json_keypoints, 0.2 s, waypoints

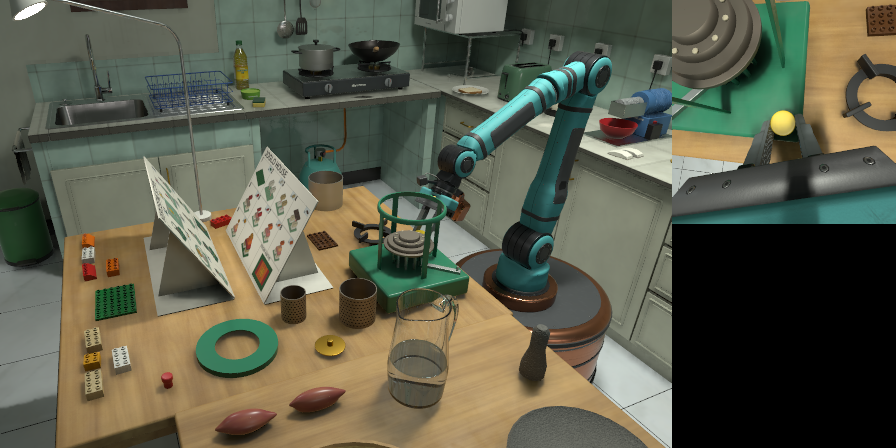R 573 -61 83, 53 -2 -85, -3 -100 0, 31. Base. Camera 1623 792 811, -57 -67 -47, -76 65 1
{"arm": {"points": [509.7, -58.6, 184.3, 574.0, -35.2, 82.5, 572.7, -86.1, 82.7]}, "base": [0.0, 0.0, 0.000]}

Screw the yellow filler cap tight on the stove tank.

{"arm": {"points": [510.1, -60.7, 184.9, 575.1, -30.7, 83.5, 573.4, -93.6, 83.4]}}
